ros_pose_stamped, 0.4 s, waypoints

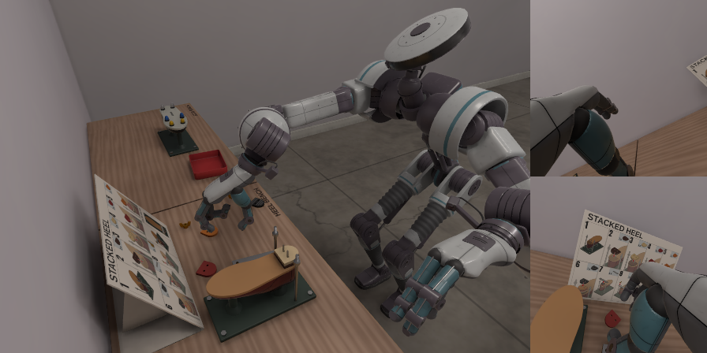R 903 123 184, 6 12 -99, 92 -40 0, 37, tips 22 19 142, 23 97 143, 9 55 93. L 743 562 281, 61 10 -78, -78 -11 -62, 119, tips 21 14 152, 30 -130 154, 6 -130 154. Base. Camera 1097 730 761, -38 -74 -56, -88 47 -3
right_pose: {position: {x: 0.9026, y: 0.1230, z: 0.1840}, orientation: {x: -0.834, y: -0.548, z: -0.058, w: 0.037}}
right_gripper: {position: 0.0366}
right_thumb: {thumb_x: 0.0224, thumb_y: 0.0189, thumb_z: 0.1422}
right_index: {index_x: 0.0229, index_y: 0.0973, index_z: 0.1435}
right_middle: {middle_x: 0.0086, middle_y: 0.0546, middle_z: 0.0925}
left_pose: {position: {x: 0.7429, y: 0.5615, z: 0.2806}, orientation: {x: -0.715, y: 0.617, z: -0.213, w: 0.251}}
left_gripper: {position: 0.1190}
left_thumb: {thumb_x: 0.0214, thumb_y: 0.0135, thumb_z: 0.1519}
left_index: {index_x: 0.0299, index_y: -0.1296, index_z: 0.1536}
left_middle: {middle_x: 0.0058, middle_y: -0.1302, middle_z: 0.1545}
base: {forward: 0.0000, left: 0.0000, turn_left: 0.000}

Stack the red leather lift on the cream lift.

right_pose: {position: {x: 0.9539, y: 0.0726, z: 0.1072}, orientation: {x: -0.917, y: -0.398, z: -0.013, w: 0.001}}
right_gripper: {position: 0.0368}
right_thumb: {thumb_x: 0.0223, thumb_y: 0.0195, thumb_z: 0.1423}
right_index: {index_x: 0.0229, index_y: 0.0966, index_z: 0.1436}
right_middle: {middle_x: 0.0087, middle_y: 0.0546, middle_z: 0.0922}
left_pose: {position: {x: 0.7432, y: 0.5616, z: 0.2800}, orientation: {x: -0.715, y: 0.617, z: -0.213, w: 0.251}}
left_thumb: {thumb_x: 0.0213, thumb_y: 0.0135, thumb_z: 0.1519}
left_index: {index_x: 0.0299, index_y: -0.1295, index_z: 0.1536}
left_middle: {middle_x: 0.0058, middle_y: -0.1301, middle_z: 0.1545}
base: {forward: 0.0001, left: 0.0001, turn_left: 0.000}
